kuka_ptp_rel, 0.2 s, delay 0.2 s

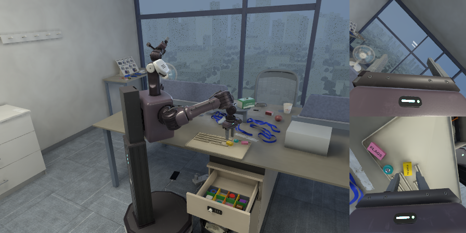R joints 110 20 -120 83 -70 21 48, 545 -113 380, 0 0 -100, -97 -24 0, 44. L joints 78 58 -1 133 -1 -108 56, 295 442 998, 56 77 30, 46 -60 65, 110. Torso joints 594. Base. Camera -390 -1376 1179, 35 86 -38, 92 -40 -5

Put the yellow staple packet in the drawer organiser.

R: PTP_REL {A1 -1.97, A2 -0.12, A3 -0.45, A4 -0.71, A5 1.15, A6 -1.39, A7 0.27}
R: GRIP(41.4)
